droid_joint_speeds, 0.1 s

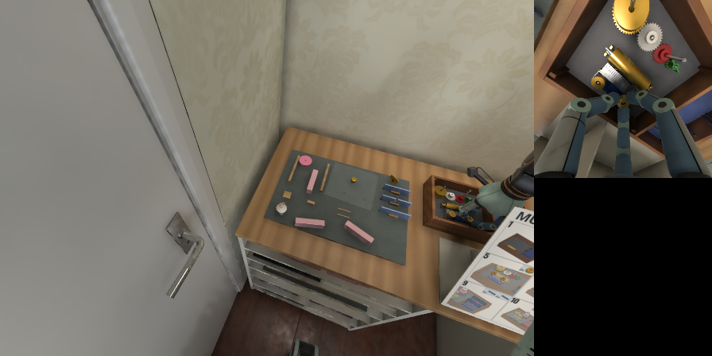R joints 20 44 80 4 48 53, 539 -203 55, 0 0 -100, 25 -97 0, 13, tips 0 -14 146, 13 6 147, -12 8 147. Torso joints 279. Base. Camera 40 236 699, 54 20 -82, 36 -93 0

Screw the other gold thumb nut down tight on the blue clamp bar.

[0.00, 0.00, 0.00, 0.00, 0.00, -0.34, 1.00, 0.000, -0.017, 0.011, 0.020, 0.015, 0.014, -0.027, 0.002, 0.014, 0.000, 0.000, 0.000, 0.00]
